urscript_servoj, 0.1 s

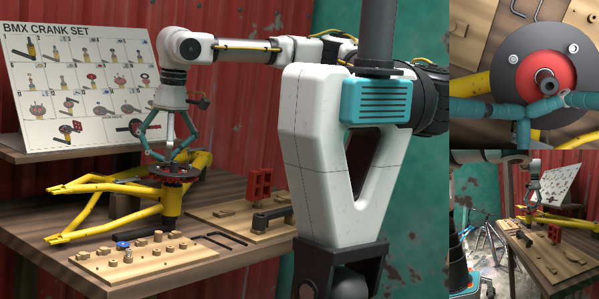R joints 100 28 -93 102 95 -88 -17, 590 -41 128, 0 0 -100, -1 100 0, 2, tips 0 -6 166, 7 4 167, -8 4 167. Torso joints 307. Base. Camera -675 800 531, 76 -61 -22, -60 -79 11
servoj([1.7453, 0.4846, -1.6307, 1.7817, 1.6585, -1.5423, -0.2910])
rq_move(252)
set_thumb([0.000, -0.006, 0.166])
set_index([0.007, 0.004, 0.167])
set_middle([-0.008, 0.004, 0.167])
set_torso([0.307])
set_base([0.000, 0.000, 0.0000])

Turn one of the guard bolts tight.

servoj([1.7363, 0.4656, -1.6200, 1.7693, 1.6542, -1.5494, -0.4840])
rq_move(255)
set_thumb([0.000, 0.000, 0.163])
set_index([-0.001, -0.001, 0.162])
set_middle([0.001, 0.000, 0.162])
